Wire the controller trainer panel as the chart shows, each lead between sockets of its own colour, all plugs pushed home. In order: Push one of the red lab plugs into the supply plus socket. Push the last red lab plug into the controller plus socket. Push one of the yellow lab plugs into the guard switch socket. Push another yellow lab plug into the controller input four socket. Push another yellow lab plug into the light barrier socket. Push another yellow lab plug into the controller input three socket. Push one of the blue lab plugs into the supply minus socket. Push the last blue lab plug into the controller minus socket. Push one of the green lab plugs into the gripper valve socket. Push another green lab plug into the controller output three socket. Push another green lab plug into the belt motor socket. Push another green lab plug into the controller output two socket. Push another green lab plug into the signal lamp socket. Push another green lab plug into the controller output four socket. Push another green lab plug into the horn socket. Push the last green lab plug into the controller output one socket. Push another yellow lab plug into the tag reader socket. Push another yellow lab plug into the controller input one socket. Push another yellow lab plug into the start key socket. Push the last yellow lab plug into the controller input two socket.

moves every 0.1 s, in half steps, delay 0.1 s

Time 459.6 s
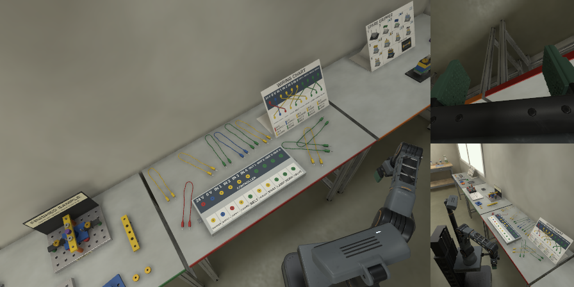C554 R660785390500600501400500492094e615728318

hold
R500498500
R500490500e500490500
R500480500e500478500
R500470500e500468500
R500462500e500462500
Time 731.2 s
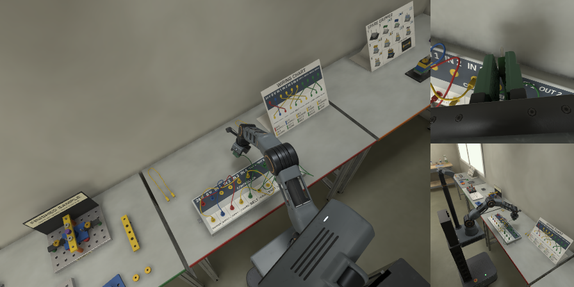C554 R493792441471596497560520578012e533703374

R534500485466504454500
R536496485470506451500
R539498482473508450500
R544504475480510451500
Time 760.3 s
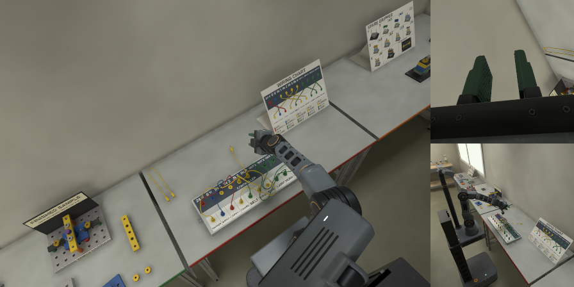C554 R512734422457562565497572430032e556669314

R478564541501474453500
R478564541503474454500
R478564543505474454500
R481562545505474454500
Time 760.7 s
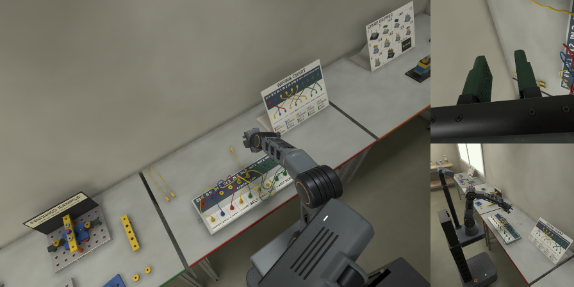C554 R507748431469574559533567433032e550671330

R481562545507474456500
R481562545512474457500
R479562545514472456528
R477560548514472458500
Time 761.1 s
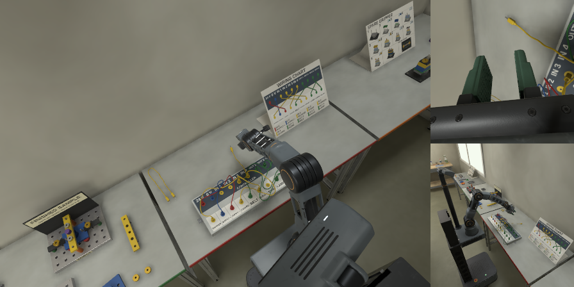C554 R502761441483579559565554446032e542677345

R477560548514472460500
R479562545516472460500
R479562545518472460500
R479560547520474459500
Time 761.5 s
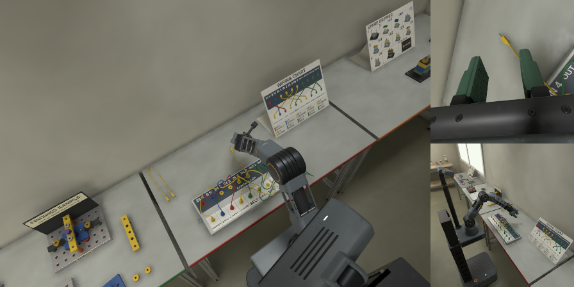C554 R498774451494576565587536466047e534686357

R480558551523474461500
R476558550527474462500
R471560549530472465500
R464570542529472472500
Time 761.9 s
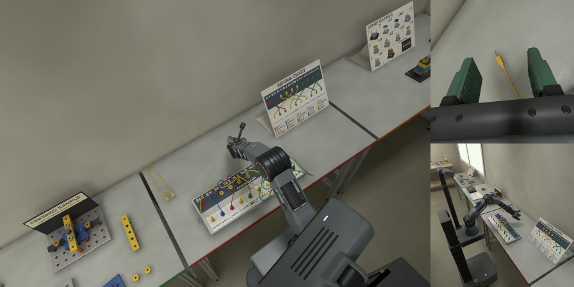C554 R493787461501565576598513488060e525698366

R462576534526472478500
R471570520518480486500
R486552509509490494500
R496528501
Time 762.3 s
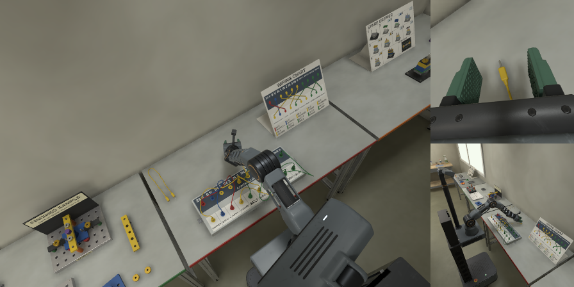C554 R486802467496553585600500505060e519714374

R500510500502498500500
hold
hold
hold
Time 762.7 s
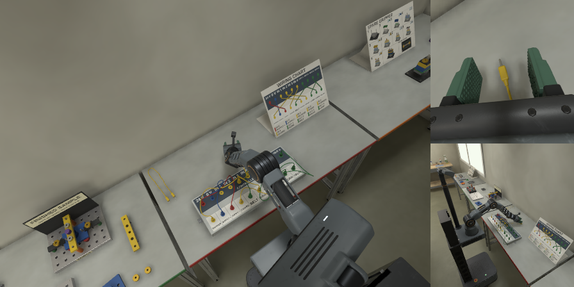C554 R486804467495551586600499506060e518717375

hold
R502498500
hold
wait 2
R498514500500492500461
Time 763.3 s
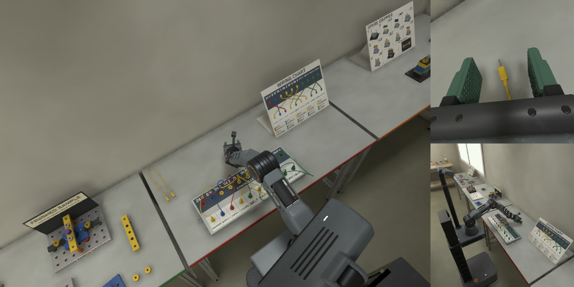C554 R486804467495551586600500506060e518717375

R494526499500482500500
R494532499498476500500
R492530500498476500500
R496534499500484500500
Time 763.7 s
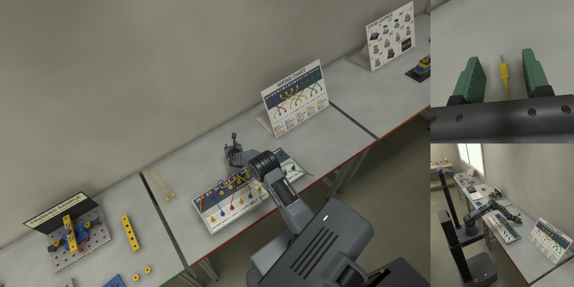C554 R485809468484552584598500519044e520719377

R498534498
R500528498
R500518500
R500510500
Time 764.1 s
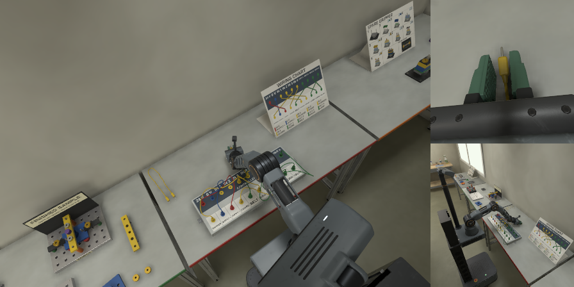C554 R484815467480552583597499523021e520723379

hold
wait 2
R500500500500500500479
hold
R502500498
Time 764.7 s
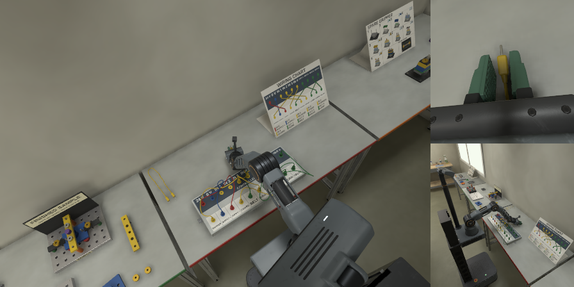C554 R484816467480552583597499523021e520724379

hold
hold
hold
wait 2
R498470502
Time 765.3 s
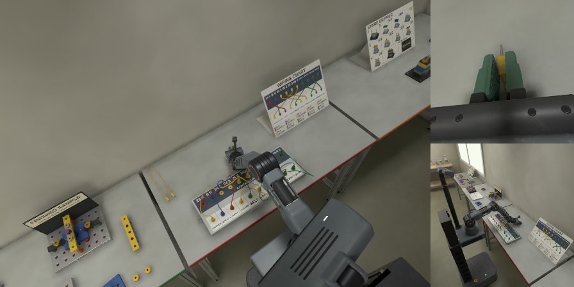C554 R484816467480552583597499523012e520724379

R496436503
R493402497500504500500
R491386487502506498500
R487376476501506496500
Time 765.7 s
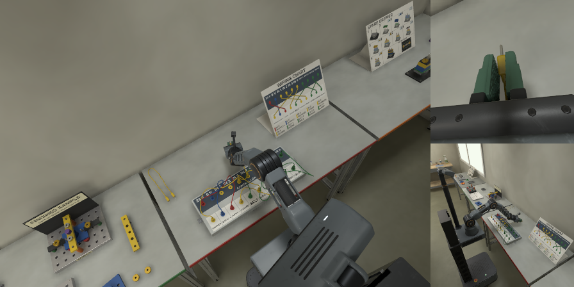C554 R484801467482551584598499522012e521716376

R484380462499508494500
R480392451494508493500
R479408445490508492500
R478428441487506495500
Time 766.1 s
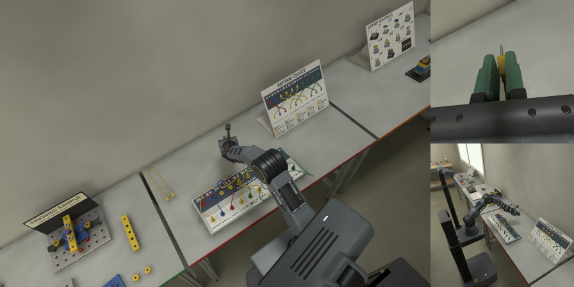C554 R480777458488554584598496517012e522698364

R478446441483506495500
R479462445480506494500
R479474449478506492500
R481484449473508489500
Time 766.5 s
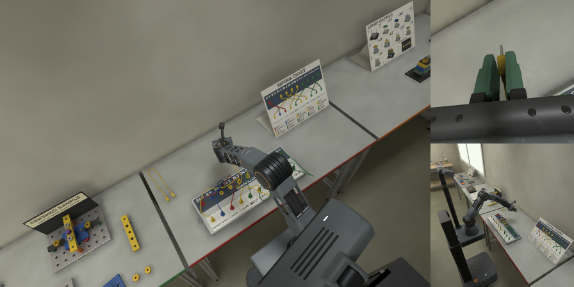C554 R476767446494564577599494513012e523689354

R481496449466510484500
R483512448457512480500
R483530446449510478500
R484542450440510478500
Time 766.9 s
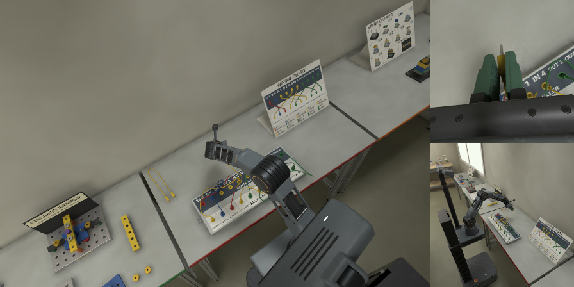C554 R472767435507581558599486509012e521688351

R482550453437508480500
R483554457435504483500
R485554456436500487500
R484550454435496491500
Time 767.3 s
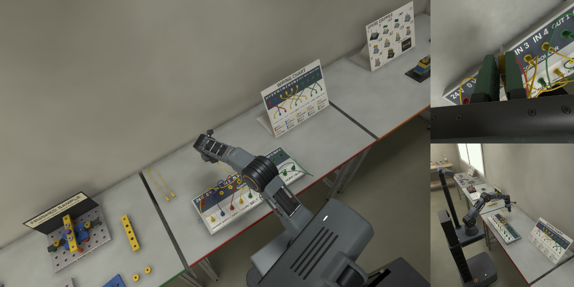C554 R468777426520596517596477514012e514699358

R486548452433494493500
R488548443434490499500
R493550436437488503500
R503556424444488507500
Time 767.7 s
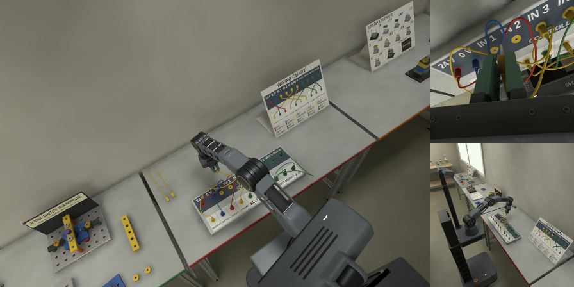C554 R465786414523594474594485529012e508715366

R510564418453488508500
R517554431471492506500
R517536452486498503500
R512518477496500501500
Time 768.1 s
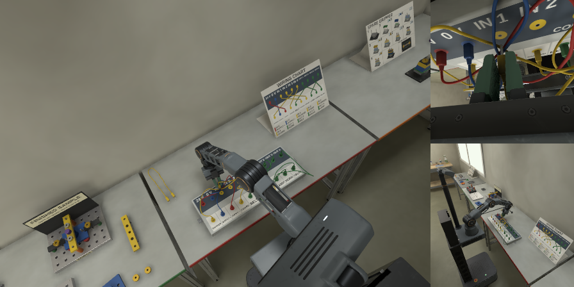C554 R467798400522584450592499539012e507720368

R505506493
hold
hold
R498502511
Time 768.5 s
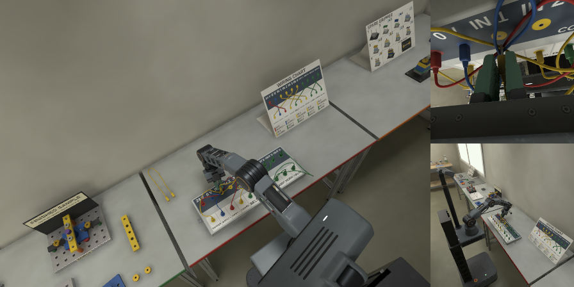C554 R468799398522584449592500539012e507719367

R496504521
R495504527
R495502526
R495502515
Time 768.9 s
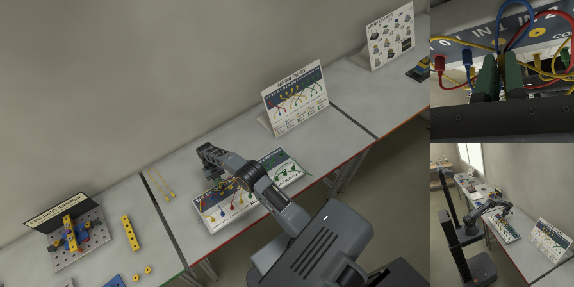C554 R467800402522583449592499539012e507722369

hold
hold
hold
hold
R500508500
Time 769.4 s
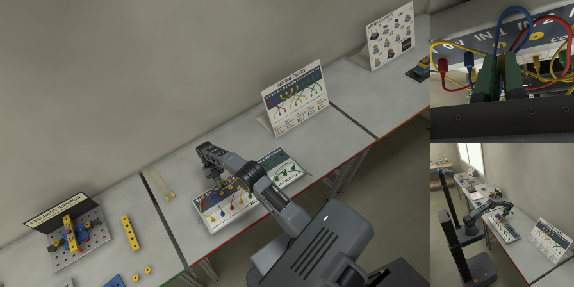C554 R466800403522584450592499539012e507725370

R502514498
R504512491
R507504482
R506500478
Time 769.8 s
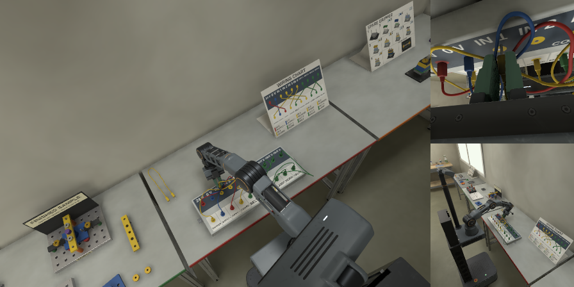C554 R467802403522583449592499539012e506725370

R506498478
R503498483
R502496487
R501500494
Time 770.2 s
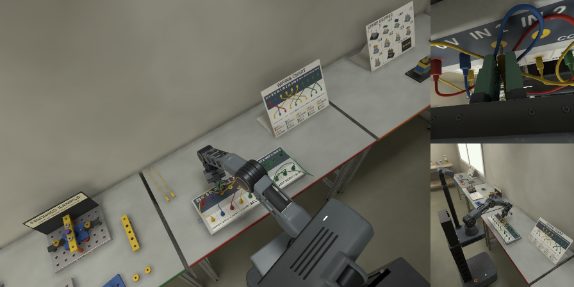C554 R468802398522584450592499539012e507720368

hold
R500504500
R500506500
R500510500
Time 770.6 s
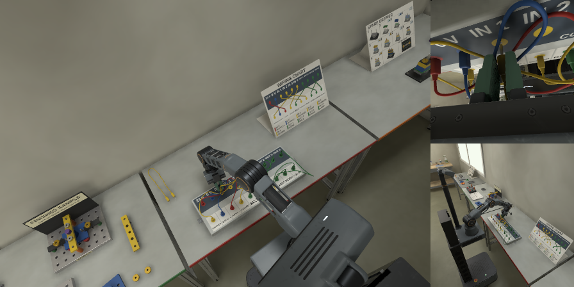C554 R468802398522584450592499539012e507720368

R500512500
R502510500
hold
hold
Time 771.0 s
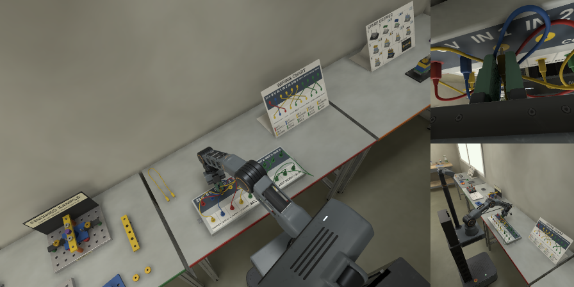C554 R467804398521584449592500539012e506721368

R502512500
R502520500
R502524500
R504522499
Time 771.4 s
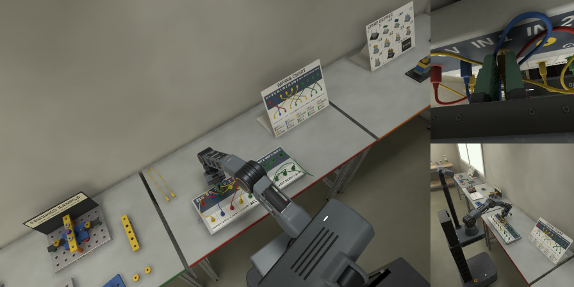C554 R467806398521583449592500539012e506722368

R504520499
R504514499502500500500
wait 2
R500500502500500500500
hold
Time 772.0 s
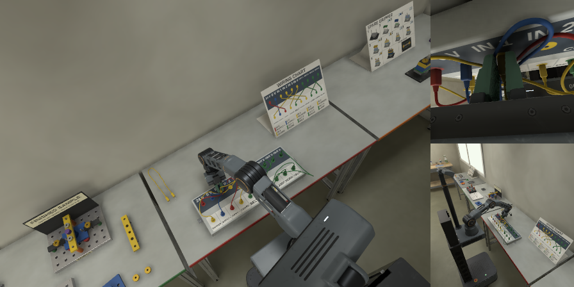C554 R467806398521583449592500538012e506723369

hold
hold
R500500500500500500500
hold
hold
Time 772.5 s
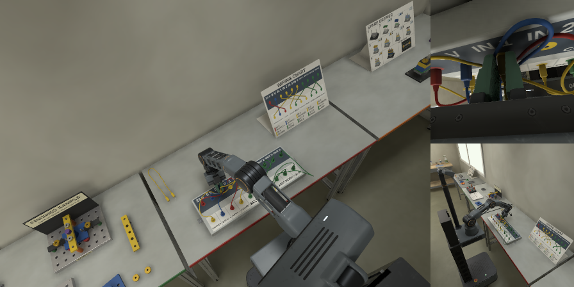C554 R467806398521583448592501538012e506723369

hold
R500500500500500500514
R500500500500500500512
hold
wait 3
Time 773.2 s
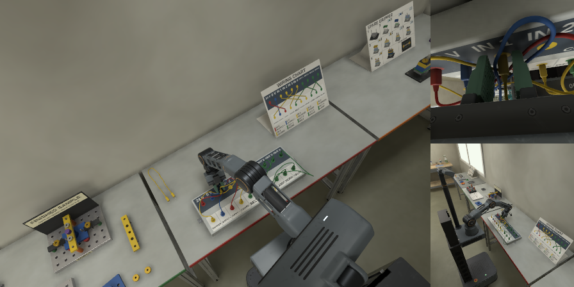C554 R467806398521583448592501538024e506723369

R498496502502500500508
R494480511504500499500
R486456523504500501500
R476422531507498503500
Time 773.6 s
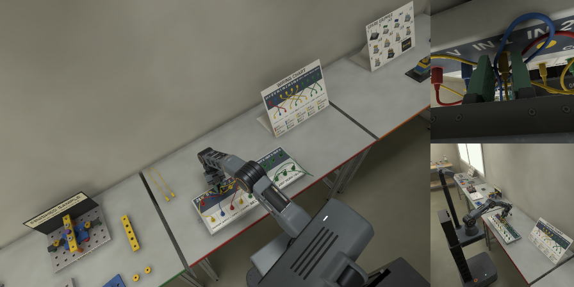C554 R467805399521584449592500538024e506723369

R466398533511496506500
R452386524518496511500
R441392512525496513500
R431406500532494518500
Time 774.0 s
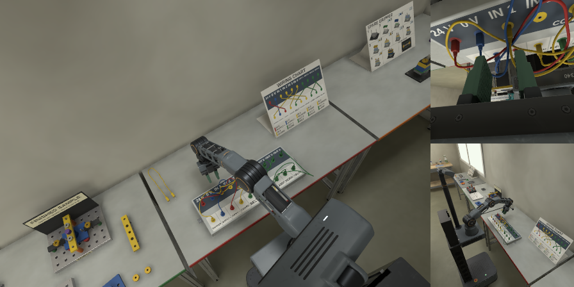C554 R460786405518588457592501540032e506718367

R423424493535492521500
R420444490537492523500
R420462490537492523500
R422480489539492523500
